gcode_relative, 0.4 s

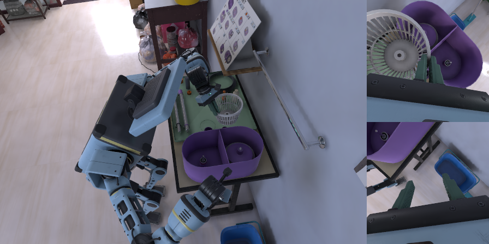R 524 -257 967, 12 35 -93, 95 -32 0, 60. L 489 125 1037, 47 -32 -82, -62 -78 -5, 6. Base. Camera 511 -683 1959, -15 62 -77, 99 14 -7

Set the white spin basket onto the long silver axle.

T2 G91 G1 X-49.6 Y-82.8 Z1.3 A0.1 B3.4 C-13.1 S0.0
